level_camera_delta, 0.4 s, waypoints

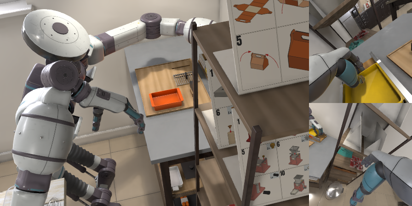R -191 733 712, 0 100 0, 100 0 -6, 119, tips 21 -14 152, 30 130 154, 6 130 155. L 306 1123 1313, 1 100 -9, -14 9 99, 15, tips 21 -39 153, 34 -75 155, 9 -75 154. Base. Camera 2038, -7 67 74, 99 10 0

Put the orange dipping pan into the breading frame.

R500500500t500500500i500500500 L500488500500500500499t500499500i501500500m500500500 B500500500
